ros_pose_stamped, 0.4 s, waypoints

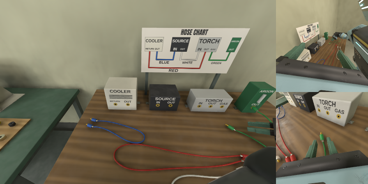R 307 -672 920, 74 43 -52, 51 -86 1, 32. L 410 200 1340, 12 -98 -16, -96 -7 -28, 110. Base. Head -19 37. Camera 159 -28 1396, 76 -25 -60, -32 -95 0
right_pose: {position: {x: 0.3065, y: -0.6723, z: 0.9201}, orientation: {x: -0.841, y: -0.230, z: -0.473, w: 0.126}}
right_gripper: {position: 0.0325}
left_pose: {position: {x: 0.4103, y: 0.1996, z: 1.3399}, orientation: {x: 0.491, y: -0.581, z: 0.544, w: 0.355}}
left_gripper: {position: 0.1100}
base: {forward: 0.0000, left: 0.0000, turn_left: 0.000}
head: {pan: -0.323, tilt: 0.645}

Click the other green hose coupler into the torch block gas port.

right_pose: {position: {x: 0.3508, y: -0.6427, z: 0.8681}, orientation: {x: -0.830, y: -0.248, z: -0.479, w: 0.141}}
left_pose: {position: {x: 0.4104, y: 0.1996, z: 1.3398}, orientation: {x: 0.491, y: -0.581, z: 0.544, w: 0.355}}
